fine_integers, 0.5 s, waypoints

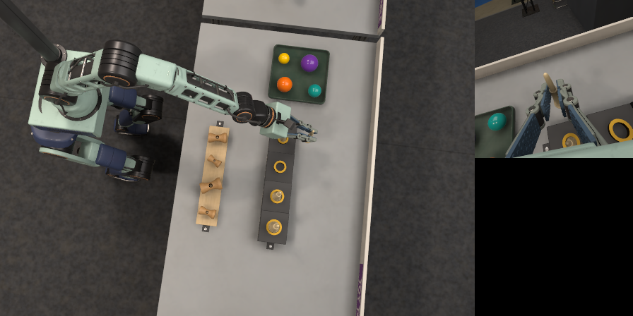R 791 -29 136, 78 -3 -63, -4 -100 -1, 14. Base. Camera 609 -371 1499, -3 17 -98, 99 13 0
79062,-2950,13600,28225,-621,13478,1359,0,0,0

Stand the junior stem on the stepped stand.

72386,-11469,13461,27929,-1555,13330,12,-3,-9,4
